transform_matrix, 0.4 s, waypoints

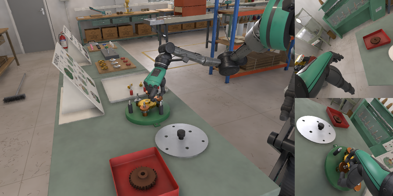R 374 -512 52, -2 -2 -100, 96 26 -2, 20, tips 17 23 107, 17 70 107, 6 45 62, -10 43 56, -22 42 50. L 461 1 264, 0 0 -100, -100 0 0, 96, tips 15 12 123, 21 -106 124, 4 -106 125, -13 -107 122, -28 -104 102. Camera 891 87 468, -54 -71 -46, -77 63 -6
right matrix: -0.262 0.965 -0.017 0.374 0.965 0.262 -0.018 -0.512 -0.013 -0.021 -1.000 0.052; gripper: 0.020; thumb: 0.017 0.023 0.107; index: 0.017 0.070 0.107; middle: 0.006 0.045 0.062; ring: -0.010 0.043 0.056; little: -0.022 0.042 0.050
left matrix: 0.000 -1.000 0.000 0.461 -1.000 0.000 0.000 0.001 0.000 0.000 -1.000 0.264; gripper: 0.096; thumb: 0.015 0.012 0.123; index: 0.021 -0.106 0.124; middle: 0.004 -0.106 0.125; ring: -0.013 -0.107 0.122; little: -0.028 -0.104 0.102

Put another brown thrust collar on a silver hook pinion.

right matrix: -0.262 0.965 -0.015 0.374 0.965 0.262 -0.019 -0.512 -0.014 -0.019 -1.000 0.048; gripper: 0.021; thumb: 0.017 0.022 0.107; index: 0.017 0.071 0.107; ring: -0.011 0.044 0.055; little: -0.021 0.041 0.051
left matrix: 0.000 -1.000 0.000 0.461 -1.000 0.000 0.001 0.001 -0.001 0.000 -1.000 0.264
